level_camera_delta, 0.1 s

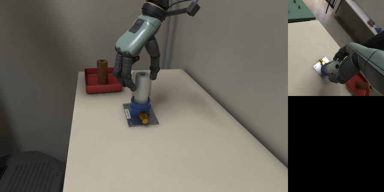R 9 227 497, 17 98 11, -83 20 -52, 54, tips 19 18 149, 31 91 150, 8 91 150, -13 52 67. Camera 346, 3 49 87, 100 -7 0

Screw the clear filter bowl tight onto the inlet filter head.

R501500499500487500501t500499500i500501500m500501500r500500500
